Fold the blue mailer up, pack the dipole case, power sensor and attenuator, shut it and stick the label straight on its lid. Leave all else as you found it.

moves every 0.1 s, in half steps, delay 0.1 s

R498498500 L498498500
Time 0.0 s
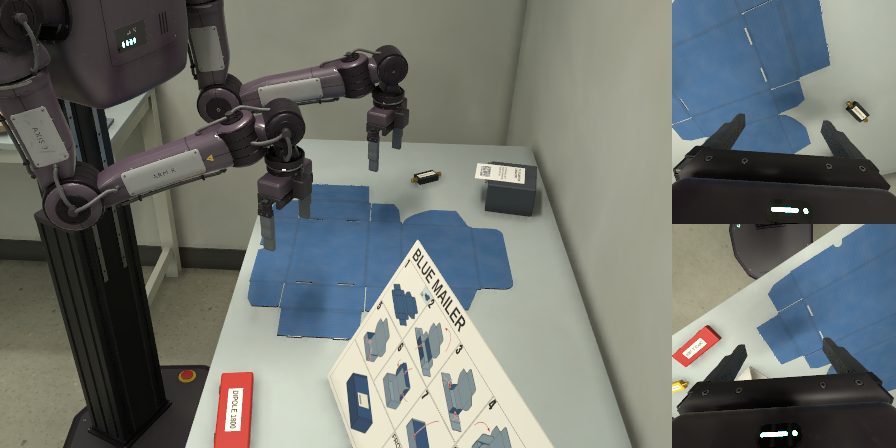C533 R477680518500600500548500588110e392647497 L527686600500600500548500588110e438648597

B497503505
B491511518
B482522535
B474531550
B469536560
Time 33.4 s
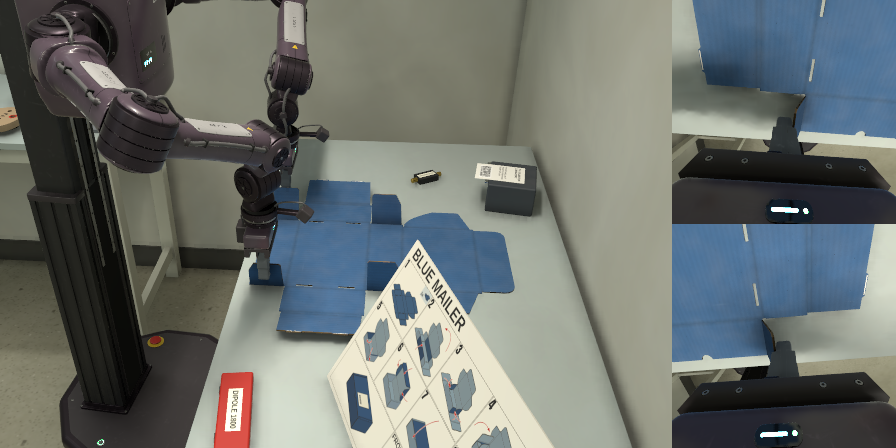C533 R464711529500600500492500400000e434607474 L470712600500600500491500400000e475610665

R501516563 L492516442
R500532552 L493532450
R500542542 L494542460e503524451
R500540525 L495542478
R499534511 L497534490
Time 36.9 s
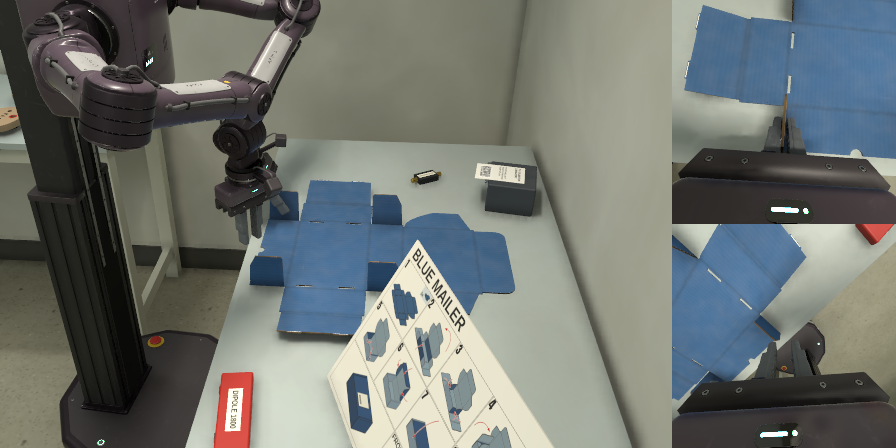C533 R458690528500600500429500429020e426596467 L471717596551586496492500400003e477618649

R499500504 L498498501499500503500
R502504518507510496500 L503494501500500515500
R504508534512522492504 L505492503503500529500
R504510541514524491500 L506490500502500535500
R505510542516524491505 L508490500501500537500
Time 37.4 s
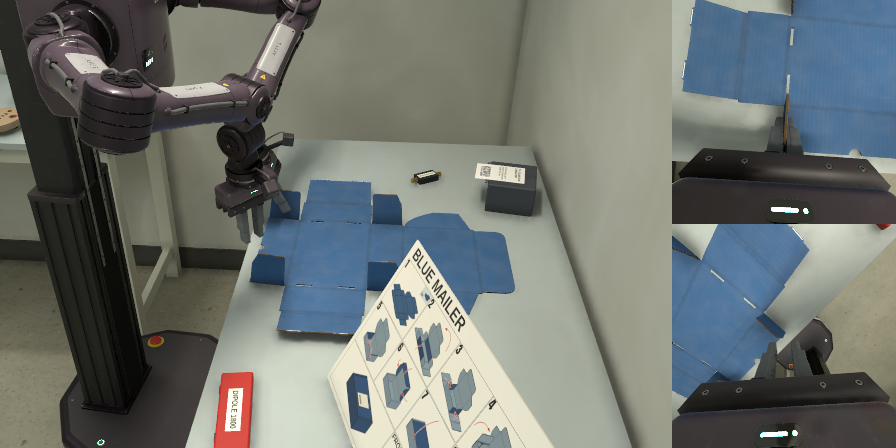C533 R459692532504600506422507437020e425598467 L472716596538592497491500400002e477611655

R506510540515526489500 L508490500502500539500
R506510538515526489500 L508492500504500539500
R506510538516524491500 L509494501504500539500e501484504
R506510540516524491504e499512498 L511496501504498539500
R506510540515524489500 L511496501504498539500
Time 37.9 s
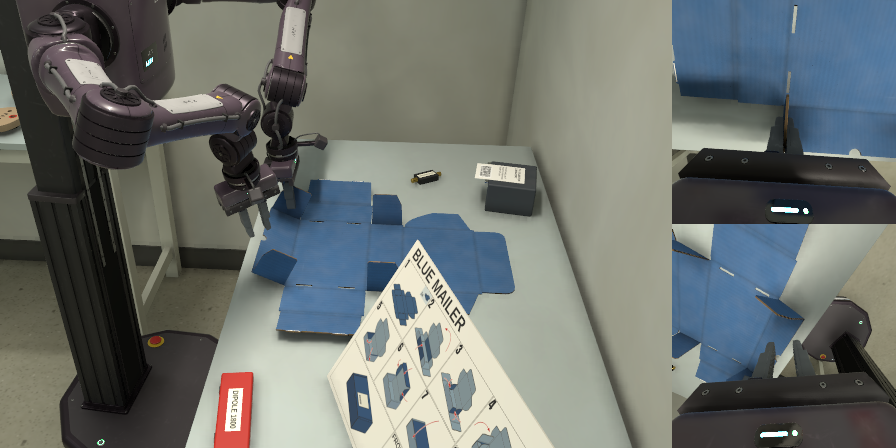C533 R461695543516597519411522460029e423603466 L475714595504600499491500400002e477606659

R504510541515524489500 L511498501504500539500
R504510539516524491500 L509498501503500537500
R506508538516524491503 L509498501503500537500
R506508538515524489500 L511500501504500539500
R506510538515524489500 L511502501504500539500
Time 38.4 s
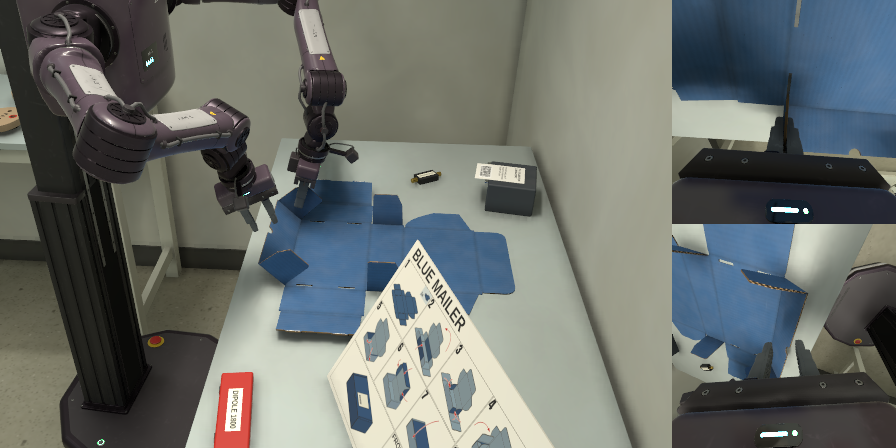C533 R464698554531591527407535486032e423609466 L479713595469595502491500400002e478609651

R506510538516524491500 L508502500505500536500
R509514535516524491500 L508502500504500532500e500510412
R516530531510514493500e518528517 L504500501502498520500e499500435
R523548526503504497503
R529556525 L499500503
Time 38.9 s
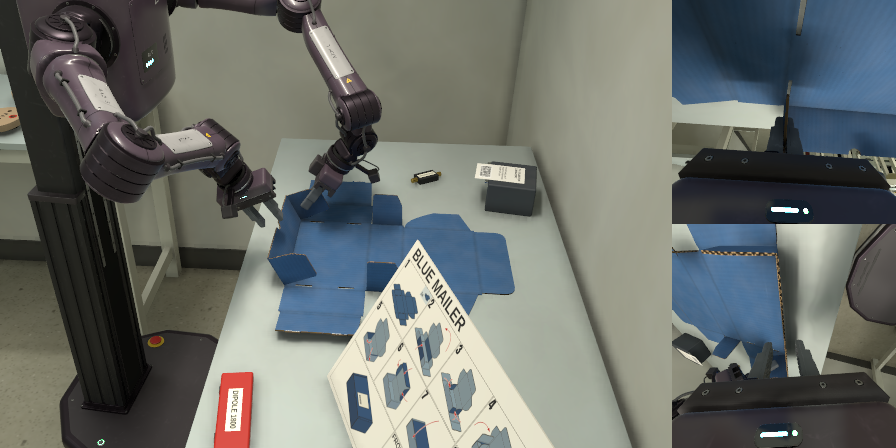C533 R467704563543585531410542508032e426618471 L481713594444583504492500400002e478610637

R527560525
R526560523 L497500503
R525554519500500500468
R514532512
R504508505
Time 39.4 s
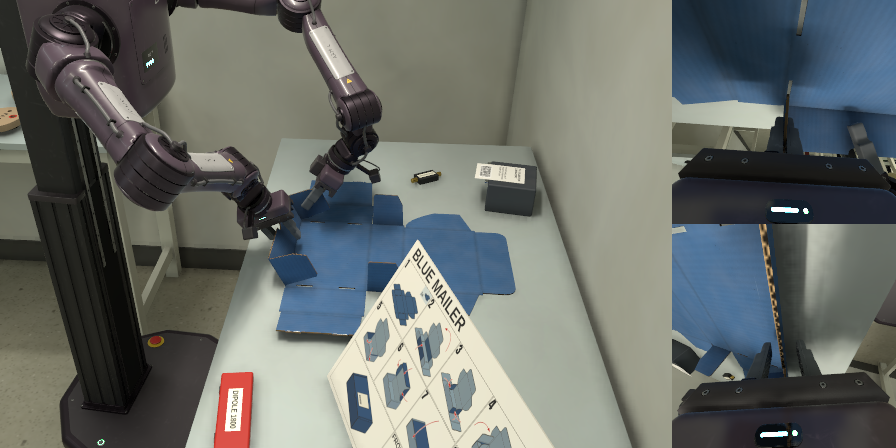C533 R475720569542585531410542508035e432626478 L482713595445583504492500400002e478610637

hold
hold
hold
L496500501500500500534
hold
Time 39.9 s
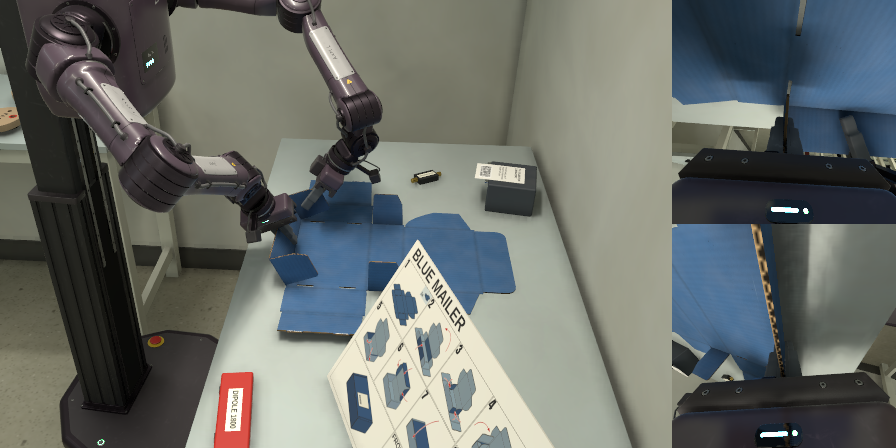C533 R475720569543585531410543508003e432626479 L481713595444583505492500400002e478610636

hold
hold
hold
hold
hold
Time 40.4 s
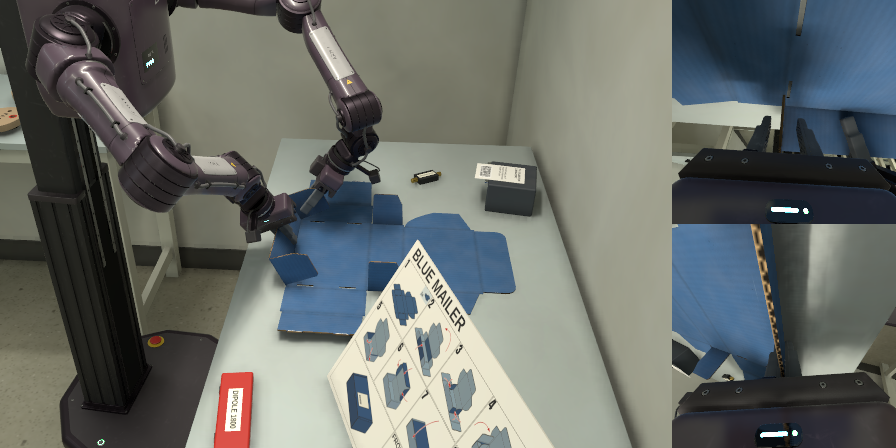C533 R475720569543585531410543508003e432626479 L481713595444583505492500400036e478610636

hold
hold
hold
R496502501
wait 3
L501468504498500482504
